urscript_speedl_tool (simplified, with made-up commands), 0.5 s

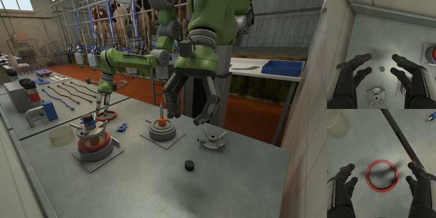R -333 323 710, -34 93 -12, -33 0 94, 122, tips 18 -69 147, 18 69 147, -18 69 147, -18 -69 147. L 47 167 306, -21 91 -35, -86 0 52, 46, tips 19 31 147, 18 -30 147, -18 -31 146, -18 31 147. Base. Camera 383, -2 44 90, 100 4 0

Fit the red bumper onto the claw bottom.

right: speedl(in_tool([-0.015, 0.001, 0.042, 0.00, 0.02, 0.00]), a=5)
right: rq_move(8)
right: set_thumb([0.000, 0.000, 0.000])
right: set_index([0.000, 0.000, 0.000])
right: set_middle([0.000, 0.000, 0.000])
right: set_ring([0.000, 0.000, 0.000])
left: speedl(in_tool([0.000, 0.000, 0.000, 0.00, 0.00, 0.00]), a=5)
left: rq_move(162)
left: set_thumb([0.000, 0.000, 0.000])
left: set_index([0.000, 0.000, 0.000])
left: set_middle([0.000, 0.000, 0.000])
left: set_ring([0.000, 0.000, 0.000])
set_base([0.000, 0.000, 0.000])
